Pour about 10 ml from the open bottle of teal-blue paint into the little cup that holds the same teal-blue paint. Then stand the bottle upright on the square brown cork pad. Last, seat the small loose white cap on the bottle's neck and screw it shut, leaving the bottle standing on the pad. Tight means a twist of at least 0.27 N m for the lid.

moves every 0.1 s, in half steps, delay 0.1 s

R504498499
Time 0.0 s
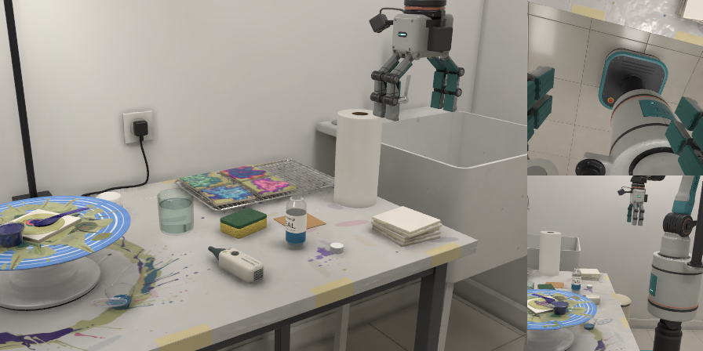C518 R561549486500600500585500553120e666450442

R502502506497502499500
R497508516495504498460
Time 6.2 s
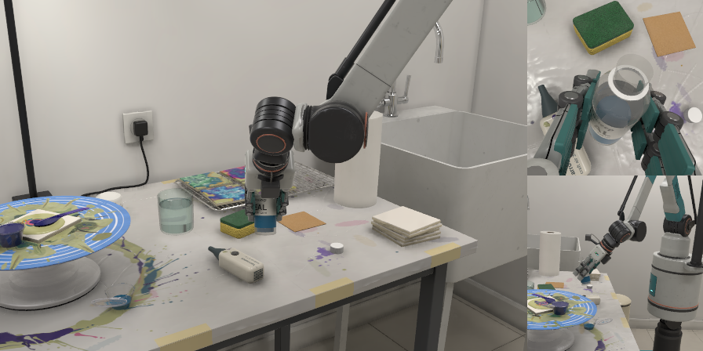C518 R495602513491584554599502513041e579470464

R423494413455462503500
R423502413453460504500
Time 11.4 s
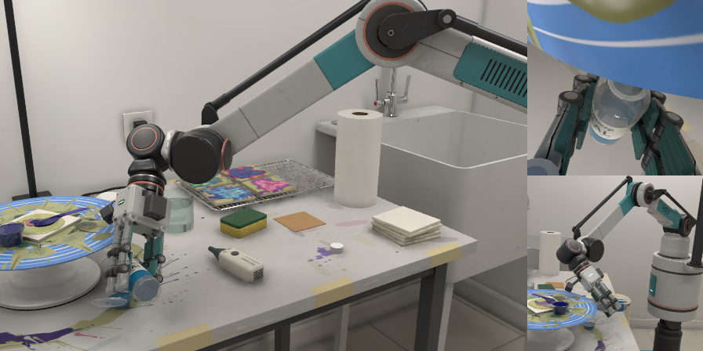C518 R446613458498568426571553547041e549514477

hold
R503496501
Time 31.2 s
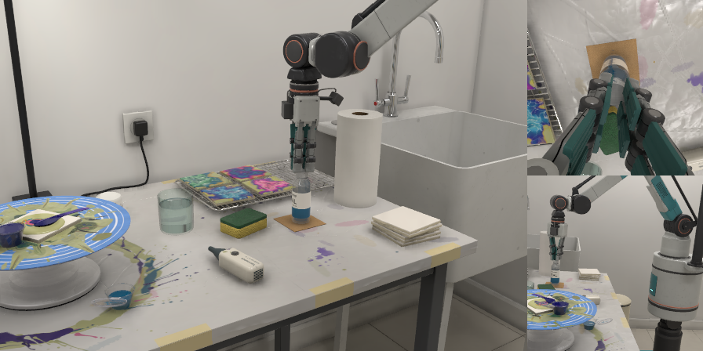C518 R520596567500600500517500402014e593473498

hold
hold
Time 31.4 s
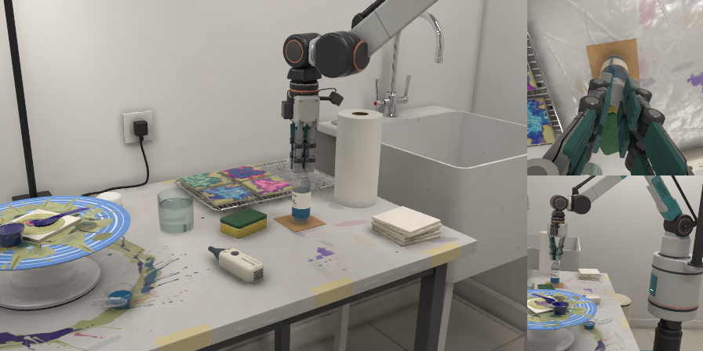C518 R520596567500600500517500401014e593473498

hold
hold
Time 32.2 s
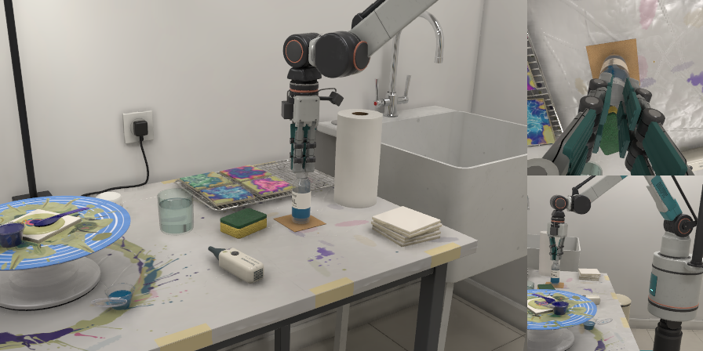C518 R520596567500600500517500401014e593473498

hold
hold
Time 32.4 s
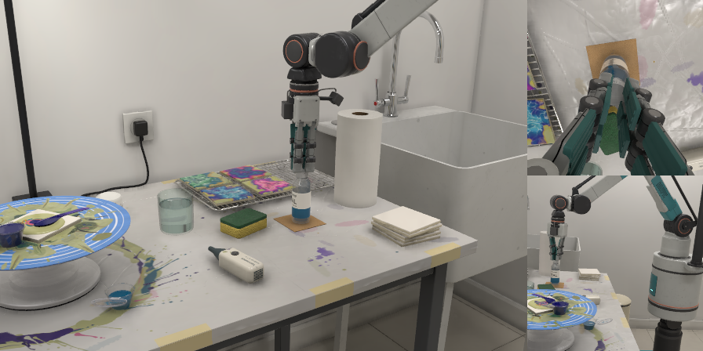C518 R520596567500600500517500401014e593473498

hold
hold
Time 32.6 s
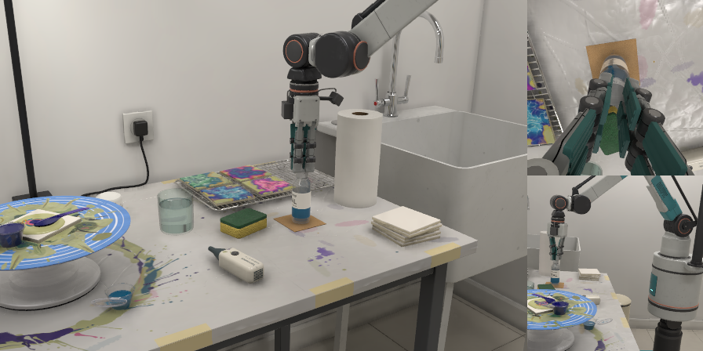C518 R520596567500600500517500401014e593473498

hold
hold
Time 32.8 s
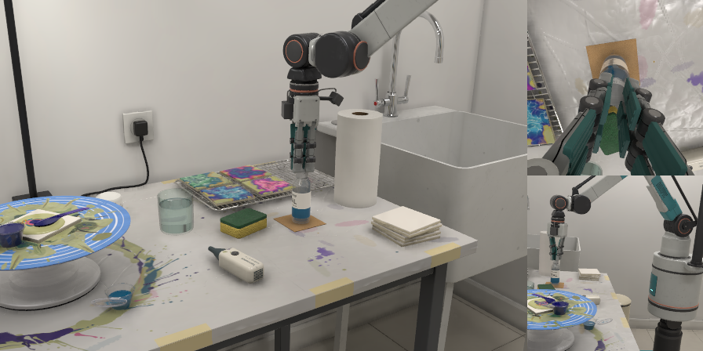C518 R520596567500600500517500401014e593473498

hold
hold
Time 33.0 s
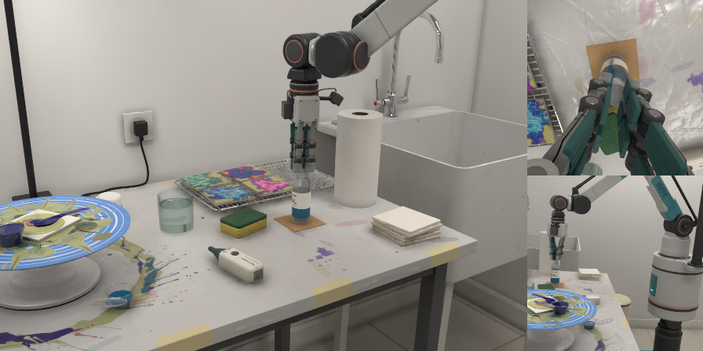C518 R520596567500600500517500401014e593473498

hold
hold
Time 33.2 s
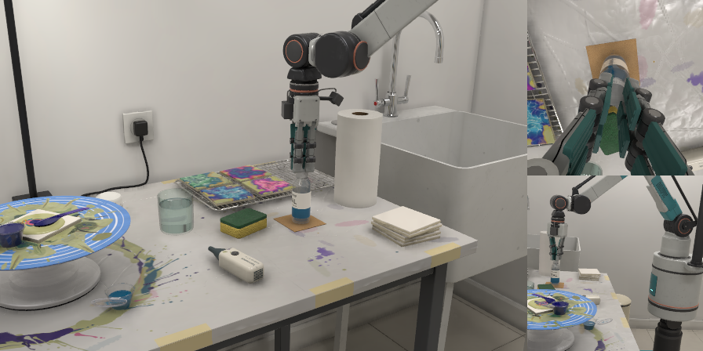C518 R520596567500600500517500401014e593473498

hold
hold
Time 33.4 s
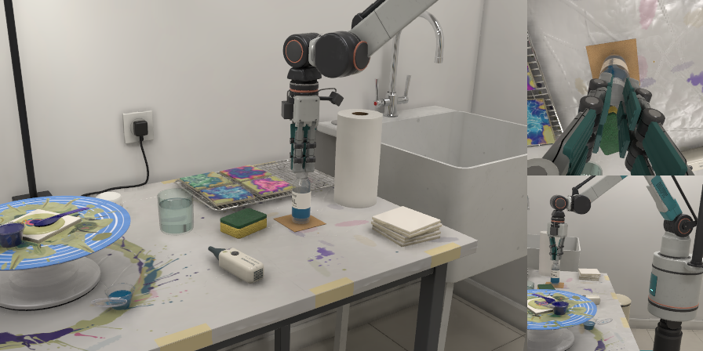C518 R520596567500600500517500401014e593473498

hold
hold
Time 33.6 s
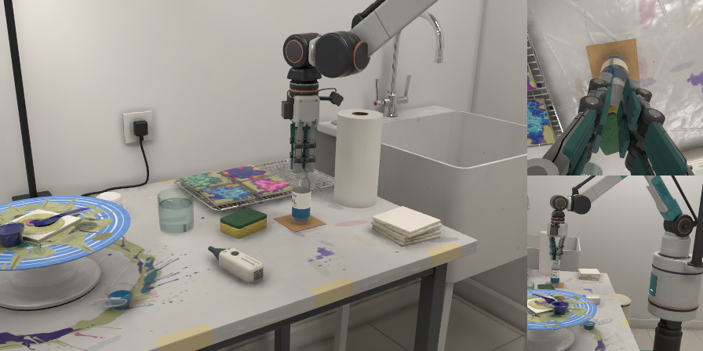C518 R520596567500600500517500401014e593473498

hold
hold
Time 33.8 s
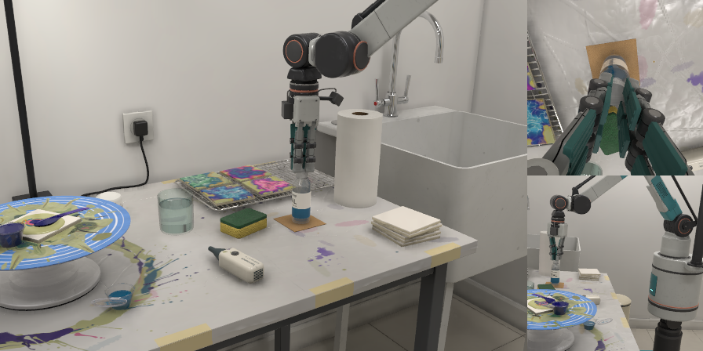C518 R520596567500600500517500401014e593473498

R501532502
R501524502
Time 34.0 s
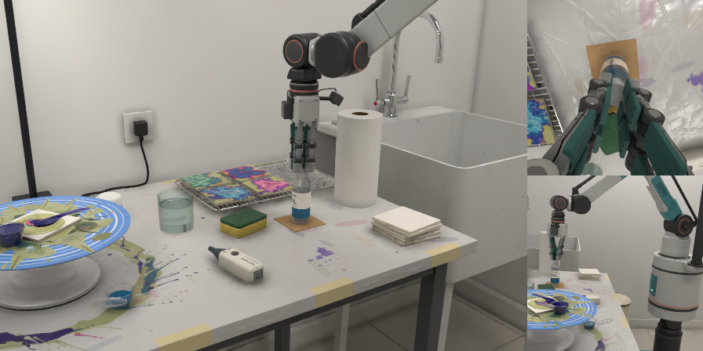C518 R520596567500600500517500401014e593472498

R500514500500500500500
R500504500
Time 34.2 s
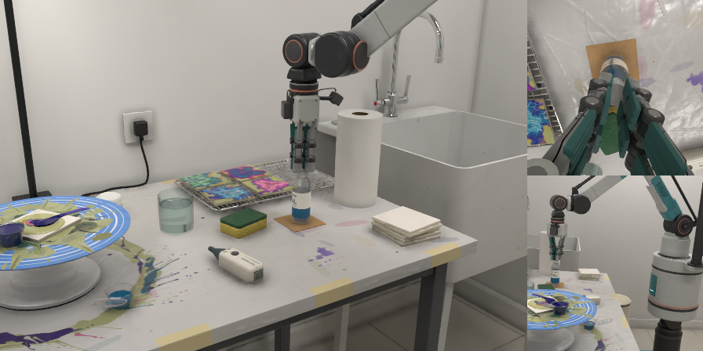C518 R520595567500600500517500401014e593472498

R502490499
R504476499500500500540
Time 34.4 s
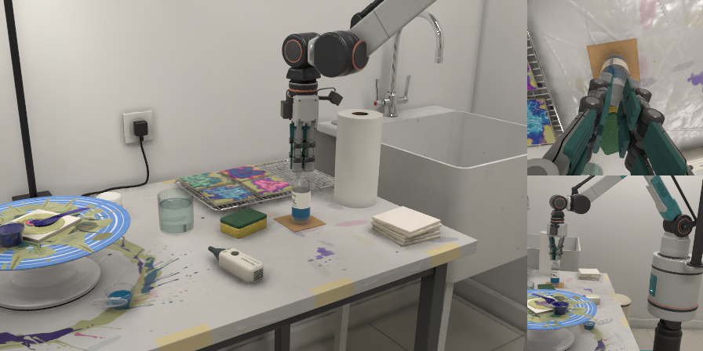C518 R520595567501600500517500401014e594472498

R506456498501500502540
R503440497501500502540
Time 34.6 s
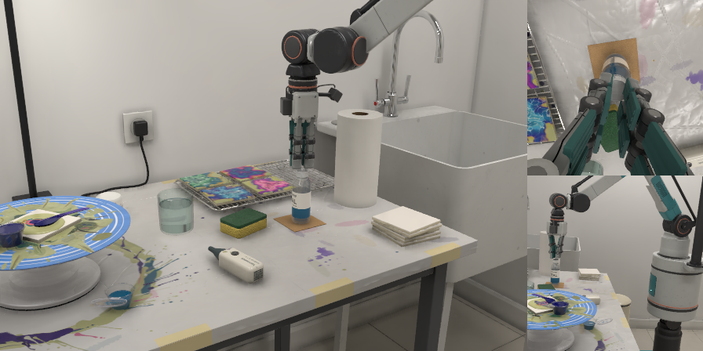C518 R520591567500600500517500401017e595470496

R504432499500500500540
R502432499500500500534
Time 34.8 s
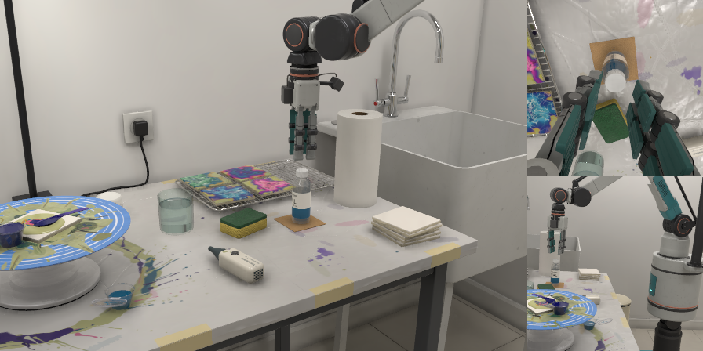C518 R520583567500600500517500401057e598467494

R502444499
R502456499
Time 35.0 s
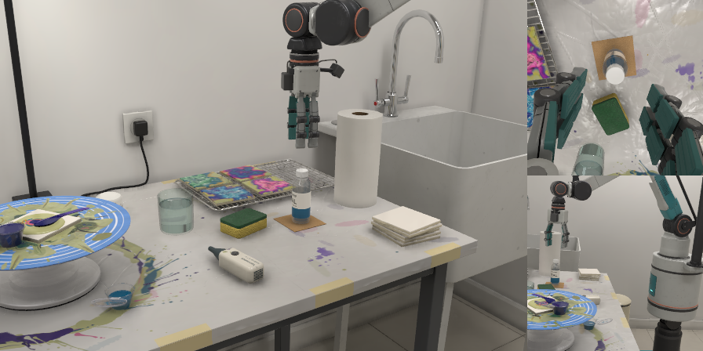C518 R520577567500600500517500401070e600465492

R502472499
R504484499
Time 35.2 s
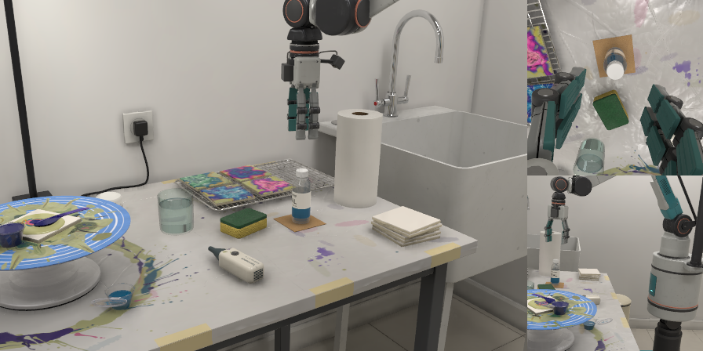C518 R520574567500600500517500401070e601464491

hold
R503496501
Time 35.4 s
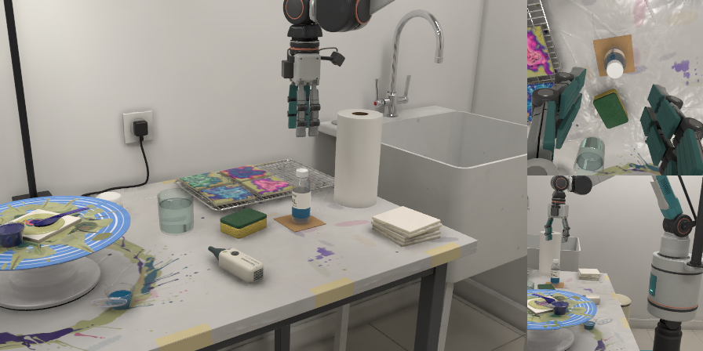C518 R520573567500600500517500401070e601464491

hold
hold
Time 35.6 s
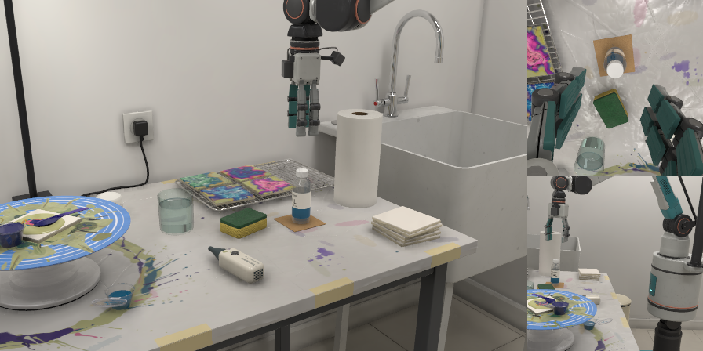C518 R520573567500600500517500401070e601464491

hold
hold
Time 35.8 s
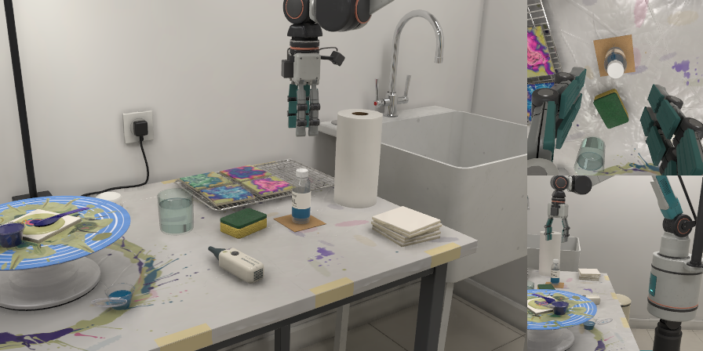C518 R520573567500600500517500401070e601464491

hold
hold
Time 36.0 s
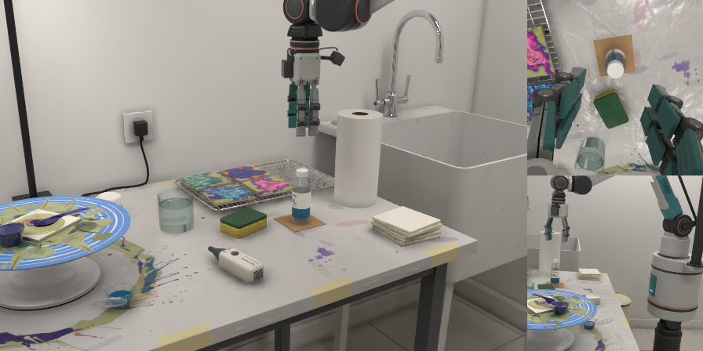C518 R520573567500600500517500401070e601464491

hold
hold
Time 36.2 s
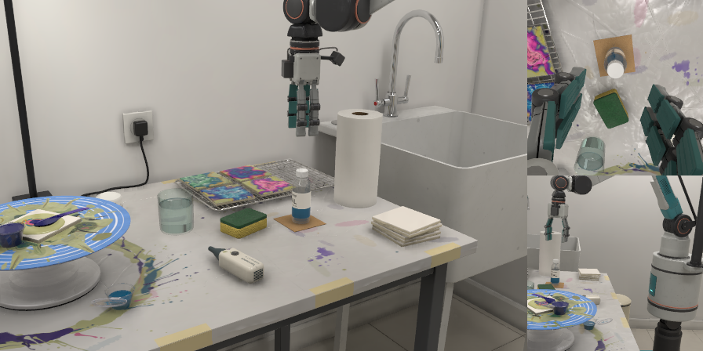C518 R520573567500600500517500401070e601464491

hold
hold
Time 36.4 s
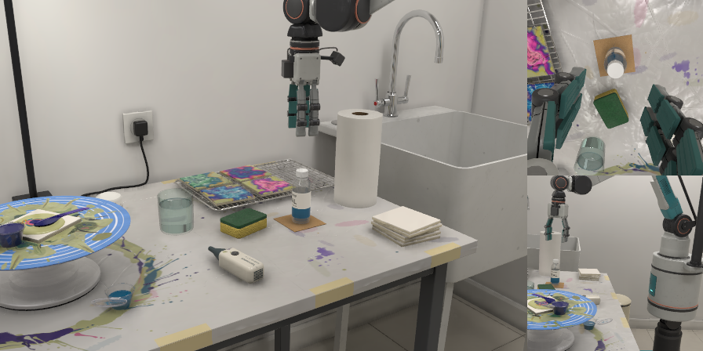C518 R520573567500600500517500401070e601464491

hold
hold
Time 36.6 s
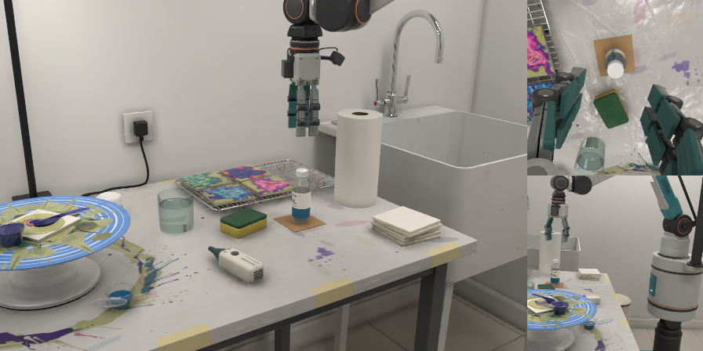C518 R520573567500600500517500401070e601464491

hold
hold
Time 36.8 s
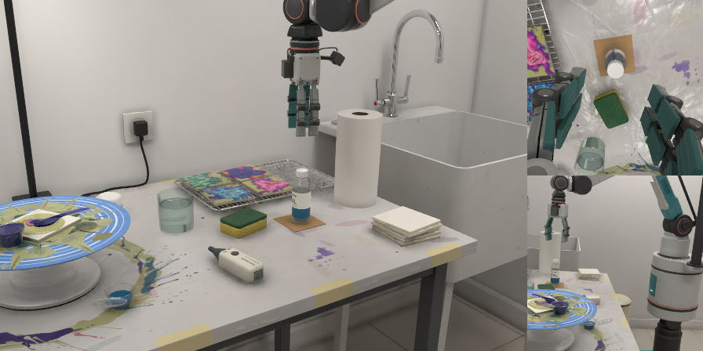C518 R520573567500600500517500401070e601464491

hold
hold
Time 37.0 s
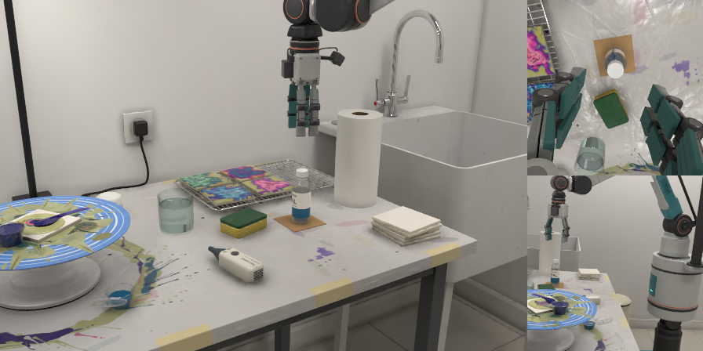C518 R520573567500600500517500401070e601464491

hold
hold
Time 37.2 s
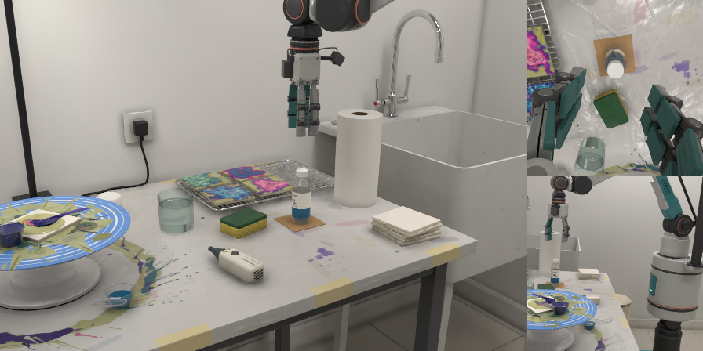C518 R520573567500600500517500401070e601464491

hold
hold
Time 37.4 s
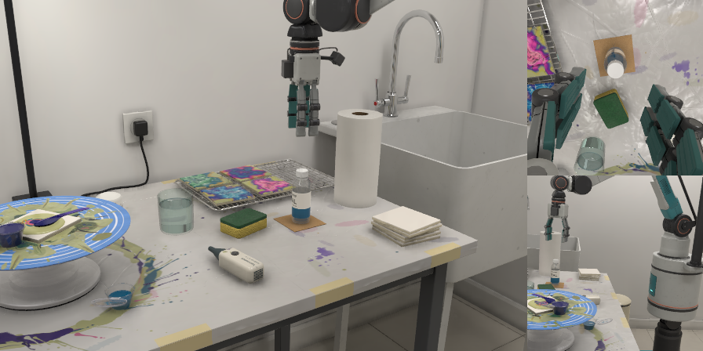C518 R520573567500600500517500401070e601464491

hold
hold
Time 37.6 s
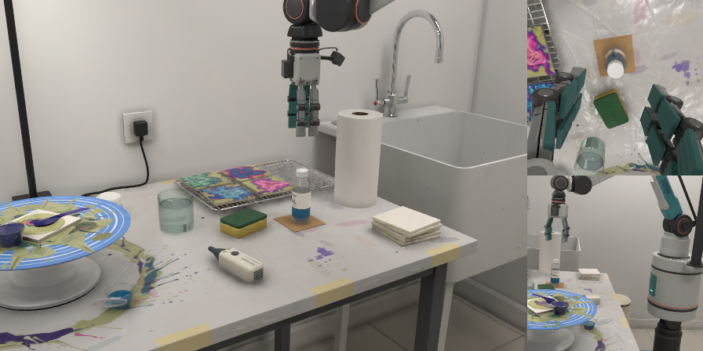C518 R520573567500600500517500401070e601464491

hold
hold
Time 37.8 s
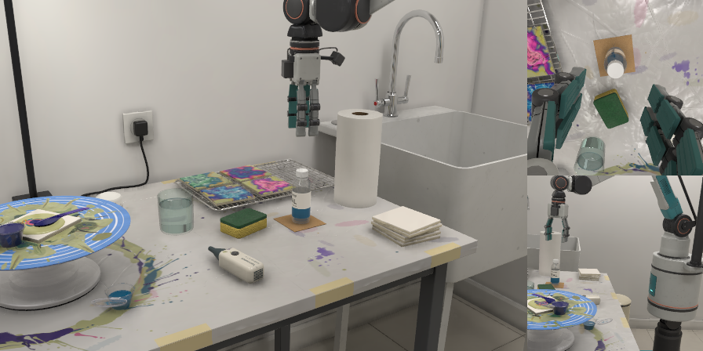C518 R520573567500600500517500401070e601464491

hold
hold
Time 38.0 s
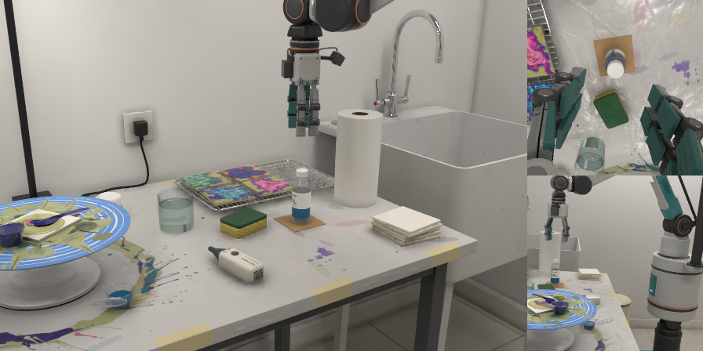C518 R520573567500600500517500401070e601464491

hold
hold
